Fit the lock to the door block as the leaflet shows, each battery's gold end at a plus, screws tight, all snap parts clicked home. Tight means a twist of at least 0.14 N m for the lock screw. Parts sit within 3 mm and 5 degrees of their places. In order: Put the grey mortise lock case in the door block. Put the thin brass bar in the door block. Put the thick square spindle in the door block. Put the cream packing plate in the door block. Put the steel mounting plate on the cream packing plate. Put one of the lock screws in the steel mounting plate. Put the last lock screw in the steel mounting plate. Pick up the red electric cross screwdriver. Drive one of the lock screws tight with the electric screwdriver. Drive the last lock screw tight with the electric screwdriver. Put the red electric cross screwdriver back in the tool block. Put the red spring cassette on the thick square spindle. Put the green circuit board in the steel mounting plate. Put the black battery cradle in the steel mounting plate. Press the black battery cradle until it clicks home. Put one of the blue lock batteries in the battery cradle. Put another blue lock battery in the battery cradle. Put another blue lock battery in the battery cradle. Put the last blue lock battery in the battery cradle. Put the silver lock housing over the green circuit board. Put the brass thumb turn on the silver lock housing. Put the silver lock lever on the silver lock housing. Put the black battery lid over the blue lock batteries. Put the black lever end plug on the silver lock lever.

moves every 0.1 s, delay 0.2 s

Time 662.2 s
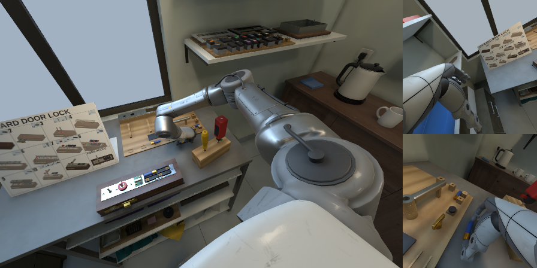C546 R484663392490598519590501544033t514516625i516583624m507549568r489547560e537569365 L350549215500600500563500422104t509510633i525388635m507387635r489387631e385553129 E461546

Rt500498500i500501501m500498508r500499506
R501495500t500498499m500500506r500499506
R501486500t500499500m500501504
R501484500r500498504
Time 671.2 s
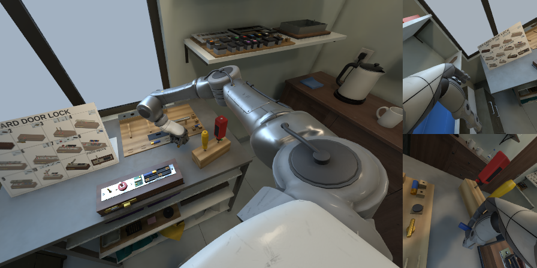C546 R477649375499600494599500488001t518538623i519562624m507548568r489545560e526563365 L350549215500600500563500422104t509510633i525388635m507387635r489387631e385553129 E461546

R497494489498481500500
R497494488498481500500
R497494488499482500500
R497494488499482499500
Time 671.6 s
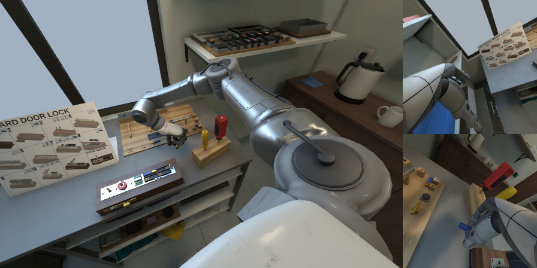C546 R476646370501600492599500515001t518538623i519562624m507548568r489545560e524558365 L350548215500600500563500422104t509510633i525388635m507387635r489387631e385553129 E461546

R497494489498481499500
R497495489498481499500
R497495489499481500500
R497495488499482500500
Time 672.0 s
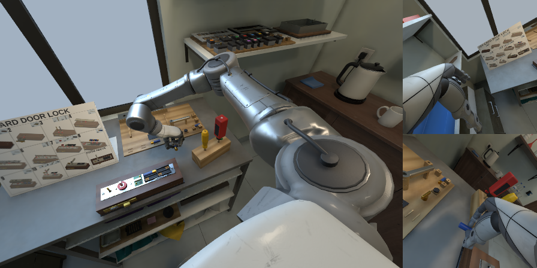C546 R474644365505599490591499542001t518538623i519562624m507548568r489545560e523555365 L350548215500600500563500422104t509510633i525388635m507387635r489387631e385553129 E461546

R497495488499482499500
R497495488499481499500
R497495488499481499500
R497495488499482499500
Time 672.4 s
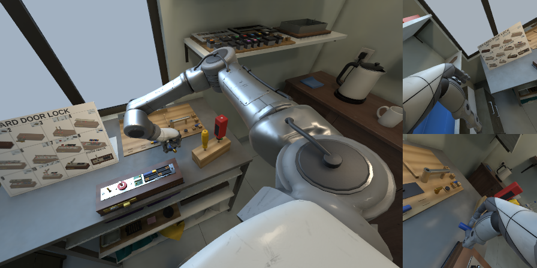C546 R472642360509599491576499565001t518538623i519562624m507548568r489545560e521551365 L350548215500600500563500422104t509510633i525388635m507387635r489387631e385553129 E461546

R497495489499482499500t501509496r500501500
R497495489499481499500
R497496488499481499500
R497496488499481500500
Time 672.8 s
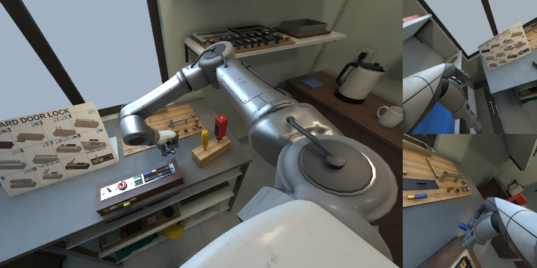C546 R471640356513599493555499583001t518538622i519562624m507548568r489546560e519548364 L350548215500600500563500422104t509510633i525388635m507387635r489387631e385553129 E461546

R497495488500481500500
R497495488500482499500
R497496488499482499500
R497497488499481499500
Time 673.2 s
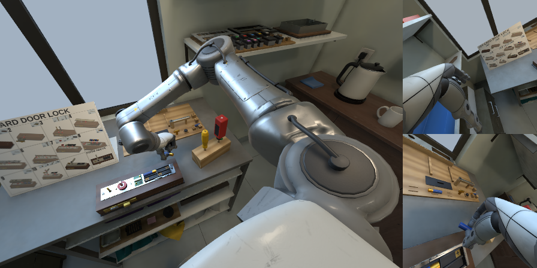C546 R469638351515599496530499595001t518538622i519562624m507548568r489546560e517544364 L350548215500600500563500422104t509510633i525388635m507387635r489387631e385553129 E461546

R497497488500481499500
R497496488500481499500
R497496488500482499500
R498497488500482499500
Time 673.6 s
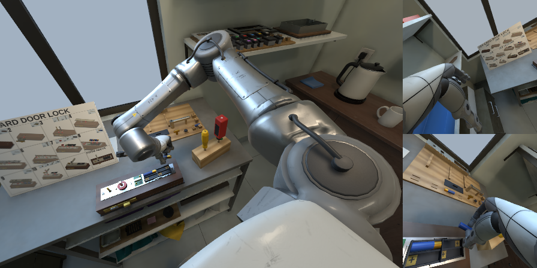C546 R467637346518598500502499600001t518538622i519562624m507548568r489546560e516541363 L350548215500600500563500422104t509510633i525388635m507387635r489387631e385552129 E461546

R497498488500481499500
R497499488500481499500
R498501487500481499500
R499504490500486499500
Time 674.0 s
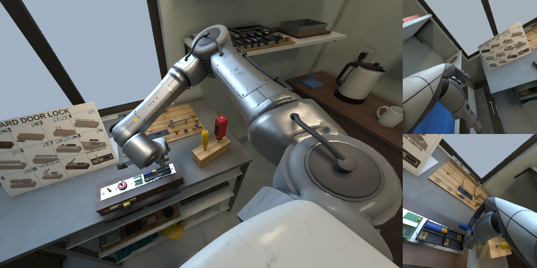C546 R465637341519598505475499597001t518538622i519562624m507548568r489546560e514538362 L350548216500600500563500422104t509510633i525388635m507387635r489387631e385552129 E461546

R500508495500493500500
R501508499
hold
hold
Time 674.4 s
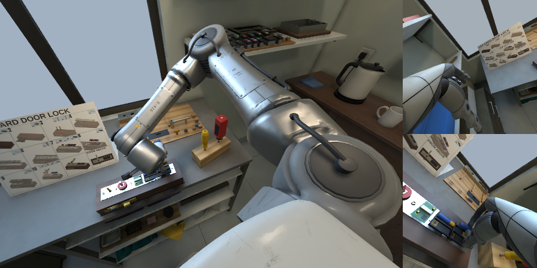C546 R465640339519598508462500593001t518538622i519562624m507548568r489546560e513539362 L350548216500600500563500422104t509510633i525388635m507387635r489387631e385552129 E461546

hold
R502500500500499500500
R502501501500498500500
R502503502
R502504501
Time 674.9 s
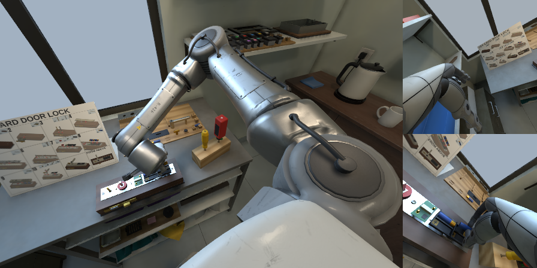C546 R465640339519598508461500592001t518538622i519562624m507548568r489546560e514540362 L350548216500600500563500422104t509510633i525388635m507387635r489387631e385553129 E461546

R502505500
R501504499
R499503499
R498501499500500502500
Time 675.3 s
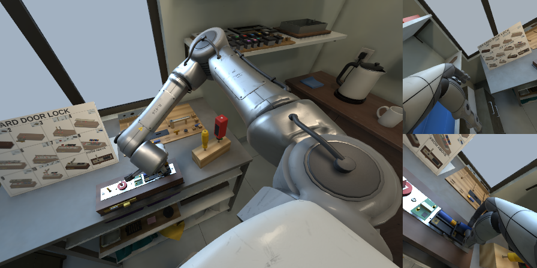C546 R465642339519598508461500592001t518538622i519562624m507548568r489546560e513541362 L350548216500600500563500422104t509510633i525388635m507387635r489387631e385552129 E461546

R500501499498500506500
R502502500496500510500
R503503500495500511500
R504503501495500510500
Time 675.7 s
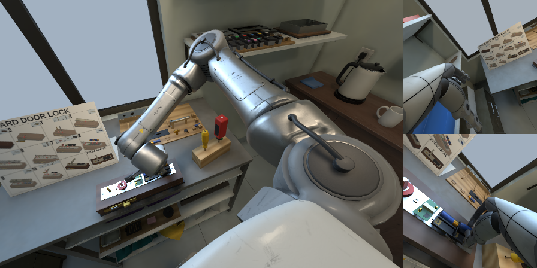C546 R464643339513599506461499592001t518538622i519562624m507548568r489546560e517542364 L350548216500600500563500422104t509510633i525388635m507387635r489387631e385553129 E461546

R503504501497500508500
R503504500498500505500
hold
hold
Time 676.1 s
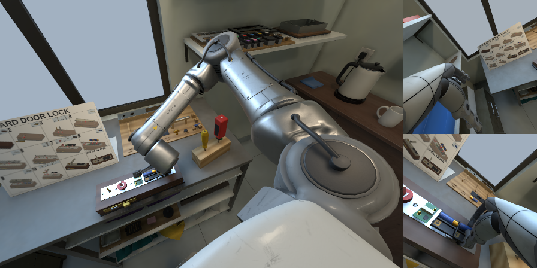C546 R464645339500600501461499592001t518539622i519562624m507548568r489546560e524544365 L350548215500600500563500422104t509510633i525388635m507387635r489387631e384553129 E461546

R501500500
hold
hold
hold
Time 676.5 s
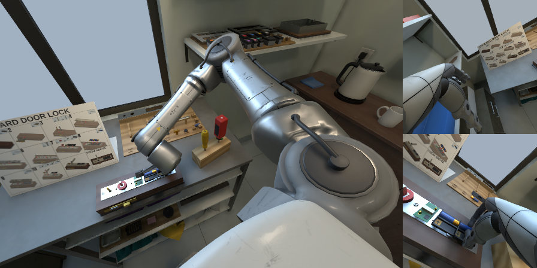C546 R465645339499600500461500592001t518538622i519562624m507548568r489546560e524544366 L350548215500600500563500422104t509510633i525388635m507387635r489387631e385553129 E461546

R501500501
R501501501
hold
hold
Rt501507497i501495498
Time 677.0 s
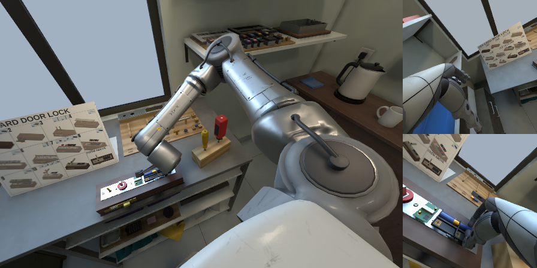C546 R465645339499600500461500592001t518538622i519562624m507548568r489546560e524545366 L350548216500600500563500422104t509510633i525388635m507387635r489387631e384553129 E461546

Rt500502499i500498499
Rt500499500i500501500
hold
Rt500499500i500502500
Rt500499500
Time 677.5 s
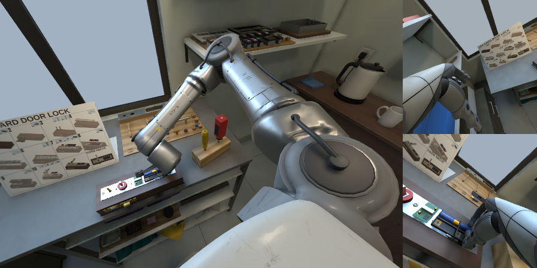C546 R465646339500600500461500592002t517537622i519562623m507548568r489546560e524545366 L350548216500600500563500422104t509510633i525388635m507387635r489387631e385552129 E461546

Rt499497500i499505501
Ri499505501
hold
Rt500498500i500501500
